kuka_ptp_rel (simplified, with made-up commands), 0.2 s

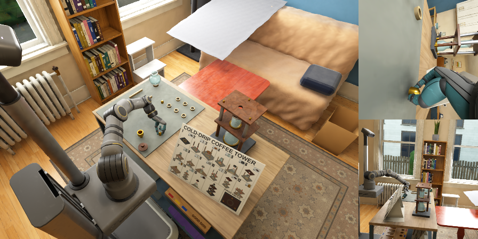R joints -56 80 -35 57 0 82 80, 443 177 25, -49 -32 -81, 56 -83 -1, 6, tips 14 25 104, 13 50 106, 5 38 53. Torso joints 587. Base. Camera -45 -462 1063, 47 46 -75, 69 -73 -1

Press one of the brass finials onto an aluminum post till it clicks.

PTP_REL {A1 0.10, A2 0.34, A3 0.08, A4 -0.08, A5 0.04, A6 -0.26, A7 0.12}
GRIP(0.0)
